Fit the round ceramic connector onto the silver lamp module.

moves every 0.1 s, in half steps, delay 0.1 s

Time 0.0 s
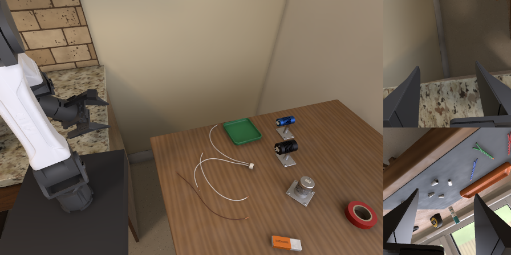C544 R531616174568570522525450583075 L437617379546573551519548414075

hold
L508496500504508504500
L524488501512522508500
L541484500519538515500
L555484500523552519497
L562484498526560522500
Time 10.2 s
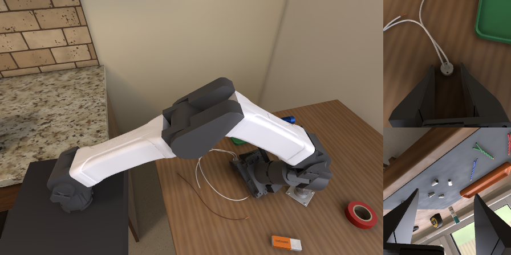C544 R531616174568570522525450583075 L534633349464579549581500559042

L504488498477496481504
L504482496465496470500
L506480494458494463500
L507482496455494460500
L507484496455494460504
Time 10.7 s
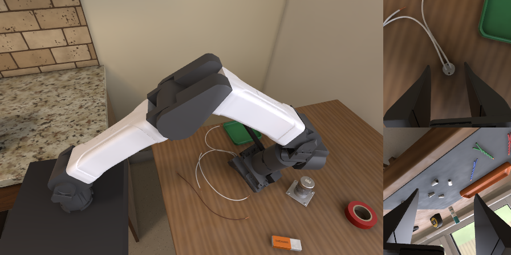C544 R531616174568570522525450583075 L534631349480594527578499562046

L504486496455496460500
L504486496455496460500
L501486499455496460500
L500484500455496460500
L499484501457498459500
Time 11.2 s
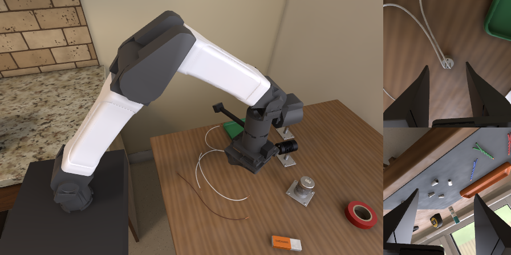C544 R531616174568570522525450583075 L535630348511599489575499566050

L499484504458498460497
L499486504459500461497
L499488504464500463500
L497500500470500471500
L497508497475500479500
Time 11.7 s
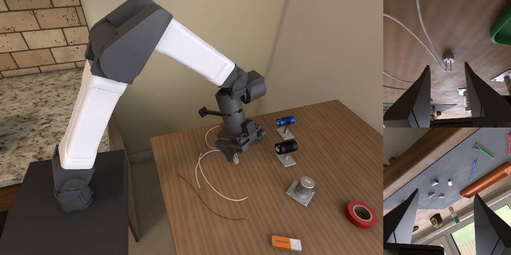C544 R531616174568570522525450583075 L535629348540582458574499568047

L499506499
L499510499494500494500
hold
L496510496
L497508497497500500493
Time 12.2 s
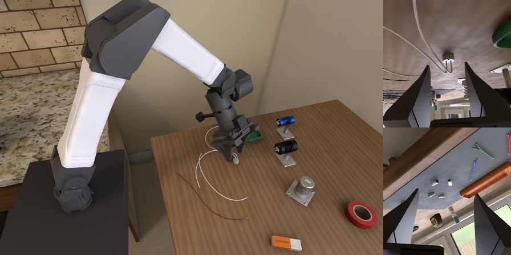C544 R531616174568570522525450583075 L535629348546575453573498568047

L503512494500506503500
L510516490503512506495
L511518494503512506500
L511518494503510503497
L506518494
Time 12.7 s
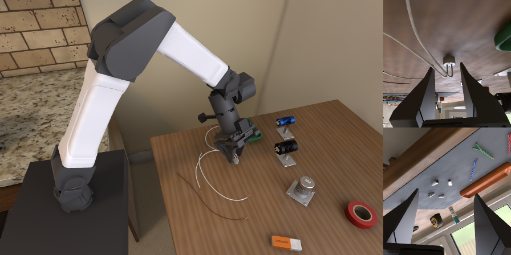C544 R531616174568570522525450583075 L536631347541577451577499564032

L500520494
L500516497501502501500
hold
L496514496
hold
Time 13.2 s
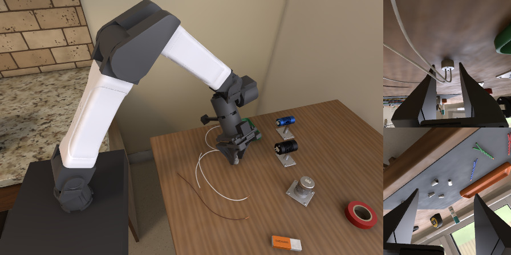C544 R531616174568570522525450583075 L537632347541577451578498562032

hold
L501510499
L507508498501500501500
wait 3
L503506503501500501468
hold
